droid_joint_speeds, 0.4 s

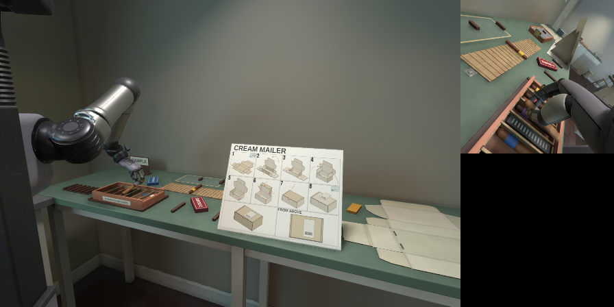R joints 127 18 24 104 110 75 0, 452 -216 75, 18 -10 -98, -50 -87 0, 11, tips 13 27 104, 20 51 105, 5 51 105, -8 36 48. Torso joints 792. Base. Camera -616 -473 411, 97 -14 -20, -14 -99 1

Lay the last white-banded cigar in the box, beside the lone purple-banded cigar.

[-0.15, -0.04, -0.02, -0.05, -0.06, -0.09, 0.07, 1.00, -0.002, -0.007, 0.003, 0.001, 0.003, 0.001, 0.001, 0.002, 0.002, 0.000, 0.000, 0.000, 0.000, 0.000, 0.000, 0.000]
